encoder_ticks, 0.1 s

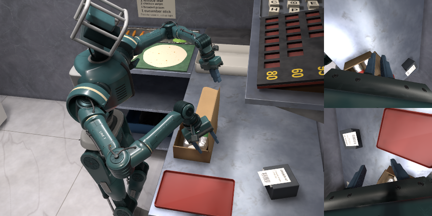R joints 78 50 -68 108 -111 85 -63, 528 -203 1117, 43 10 -90, -79 -44 -42, 66. L joints 86 59 -76 108 79 -82 107, 511 252 1125, 37 -11 -92, 77 -51 37, 14. Torso joints 491. Base. Camera 651 -1216 2128, -22 75 -62, 97 24 -6
2933,2616,1280,3277,786,3019,1329,66,3027,2719,1185,3281,2947,1118,3264,14,491,0,0,2048

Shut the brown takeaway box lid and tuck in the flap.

2933,2616,1279,3277,786,3019,1329,66,2999,2754,1193,3245,2938,1169,3223,14,491,0,0,2048
